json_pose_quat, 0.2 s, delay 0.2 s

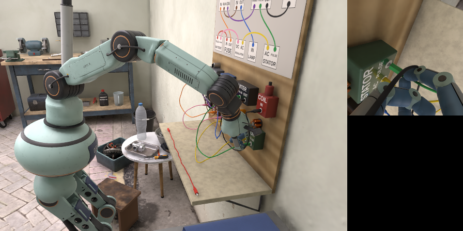R 649 -283 131, 43 27 -86, -90 4 -44, 13, tips 0 28 101, 7 2 142, -7 3 142. Base. Camera 329 -1035 547, 9 92 -37, 100 -9 1
{"arm": {"position": [0.649, -0.283, 0.131], "rotation": [0.259, -0.689, 0.675, -0.061], "gripper": 0.013, "thumb": [0.000, 0.028, 0.101], "index": [0.007, 0.002, 0.142], "middle": [-0.007, 0.003, 0.142]}, "base": [0.000, 0.000, 0.000]}

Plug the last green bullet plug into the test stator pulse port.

{"arm": {"position": [0.664, -0.281, 0.133], "rotation": [0.260, -0.688, 0.674, -0.063], "gripper": 0.014, "thumb": [0.000, 0.027, 0.100], "index": [-0.008, -0.003, 0.132], "middle": [0.008, -0.004, 0.132]}}
